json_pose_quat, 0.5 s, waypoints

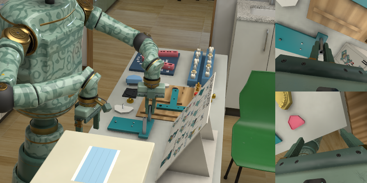R 381 -278 121, 0 0 -100, 0 -100 0, 110. L 477 81 65, 0 0 -100, 94 35 0, 14. Base. Camera 1062 -1510 974, -34 83 -44, 92 40 4
{"right": {"position": [0.381, -0.278, 0.121], "rotation": [0.000, -1.000, 0.000, 0.000], "gripper": 0.110}, "left": {"position": [0.477, 0.081, 0.065], "rotation": [0.002, 0.569, 0.823, -0.001], "gripper": 0.014}, "base": [0.000, 0.000, 0.000]}

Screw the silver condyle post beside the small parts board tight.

{"right": {"position": [0.381, -0.279, 0.121]}, "left": {"position": [0.476, 0.080, 0.066], "rotation": [0.001, 0.565, 0.825, -0.001], "gripper": 0.031}}
